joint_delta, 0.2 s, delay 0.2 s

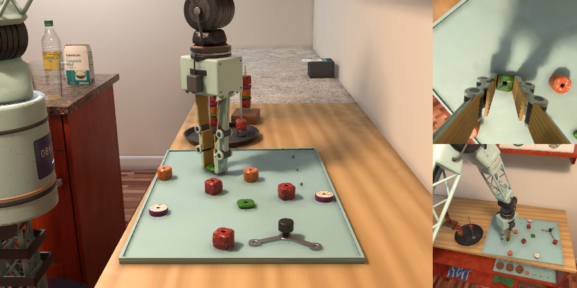R joints 25 39 114 0 26 -73, 661 -294 918, 0 0 -100, 75 -66 0, 32. Torso joints 159. Base. Camera 745 -1412 1308, -7 95 -30, 100 6 -3

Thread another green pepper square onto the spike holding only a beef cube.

R457447500504554445497 B500500500
